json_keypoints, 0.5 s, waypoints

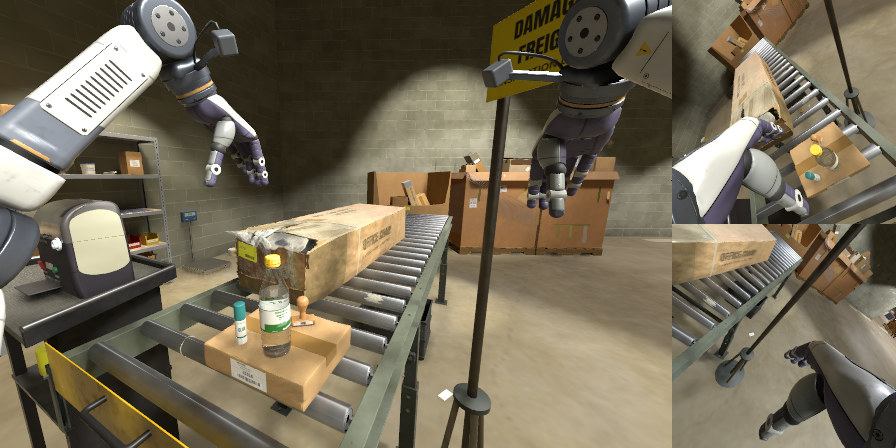R 624 -64 396, 0 0 -100, 100 0 0, 96, tips 15 -12 123, 21 106 124, 4 106 125, -13 107 122, -28 104 102. L 472 411 434, 0 0 -100, -100 0 0, 96, tips 15 12 123, 21 -106 124, 4 -106 125, -13 -107 122, -28 -104 102. Base. Camera 135 42 437, 88 45 -18, 46 -89 0
{"right": {"points": [623.9, -64.1, 516.1, 565.7, -64.0, 396.2, 681.7, -64.0, 396.0], "thumb": [14.9, -12.0, 123.1], "index": [21.1, 105.6, 124.2], "middle": [3.9, 106.3, 125.3], "ring": [-12.6, 106.7, 121.6], "little": [-28.2, 104.4, 102.2]}, "left": {"points": [472.5, 410.6, 553.5, 414.1, 410.6, 433.7, 530.1, 410.6, 433.4], "thumb": [15.0, 12.0, 123.1], "index": [21.1, -105.7, 124.2], "middle": [4.0, -106.2, 125.3], "ring": [-12.5, -106.9, 121.5], "little": [-28.1, -104.4, 102.2]}, "base": [0.0, 0.0, 0.000]}

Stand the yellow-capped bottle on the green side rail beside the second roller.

{"right": {"points": [621.6, -63.2, 517.1, 563.6, -63.2, 397.1, 679.6, -63.2, 397.1]}, "left": {"points": [469.9, 411.5, 554.0, 411.9, 411.5, 434.0, 527.9, 411.4, 434.0]}, "base": [31.5, 0.2, 0.000]}
